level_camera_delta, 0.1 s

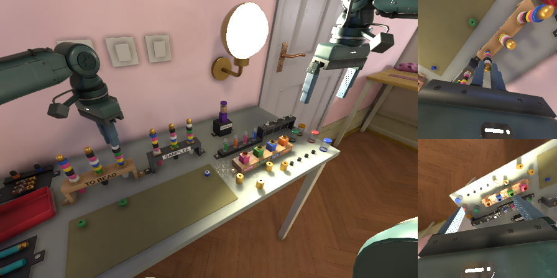R 303 177 436, 0 100 0, -96 0 -30, 110. L -269 288 387, 1 100 1, -86 0 50, 16. Base. Camera 1209, 0 59 81, 100 0 0

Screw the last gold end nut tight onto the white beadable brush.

R500500500 L500503501500558500485 B500500500
